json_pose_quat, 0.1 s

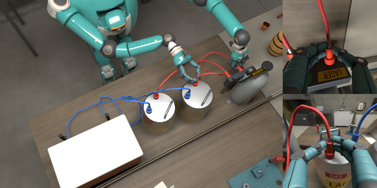R 637 201 1088, 98 11 -17, 12 -99 4, 11, tips 0 -15 145, 12 12 146, -12 14 146. L 629 505 962, 18 19 -96, 5 98 20, 11, tips 0 14 145, 12 -13 146, -12 -15 147. Base. Camera 1000 -267 2164, -35 17 -92, 45 89 0
{"right": {"position": [0.637, 0.201, 1.088], "rotation": [0.024, -0.763, -0.059, -0.643], "gripper": 0.011, "thumb": [0.000, -0.015, 0.145], "index": [0.012, 0.012, 0.146], "middle": [-0.012, 0.014, 0.146]}, "left": {"position": [0.629, 0.505, 0.962], "rotation": [0.089, 0.036, 0.990, 0.100], "gripper": 0.011, "thumb": [0.000, 0.014, 0.145], "index": [0.012, -0.013, 0.146], "middle": [-0.012, -0.015, 0.147]}, "base": [0.000, 0.000, 0.000]}

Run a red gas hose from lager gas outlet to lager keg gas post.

{"right": {"position": [0.629, 0.199, 1.088], "rotation": [0.024, -0.764, -0.059, -0.642], "gripper": 0.043, "thumb": [0.000, -0.033, 0.146], "index": [0.012, 0.030, 0.147], "middle": [-0.012, 0.031, 0.146]}, "left": {"position": [0.629, 0.503, 0.969], "rotation": [0.089, 0.037, 0.990, 0.100], "gripper": 0.045, "thumb": [0.000, 0.033, 0.145], "index": [0.012, -0.032, 0.147], "middle": [-0.012, -0.032, 0.146]}}
